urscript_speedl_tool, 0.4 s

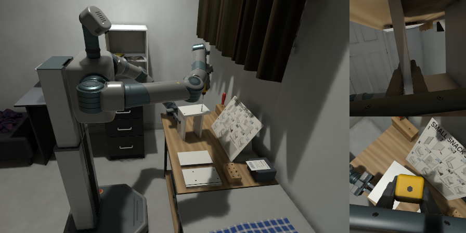R 218 517 1318, 27 92 27, 71 0 -70, 42. L 80 788 1317, 32 0 -95, 95 0 32, 16. Base. Camera 909, 2 50 87, 100 -4 0

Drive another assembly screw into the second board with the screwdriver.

speedl(in_tool([-0.003, 0.000, 0.008, 0.00, 0.00, 0.00]), a=5) # right
rq_move(192) # right
speedl(in_tool([0.000, 0.000, 0.000, 0.00, 0.00, 0.00]), a=5) # left
rq_move(253) # left
set_base([0.000, 0.000, 0.000])
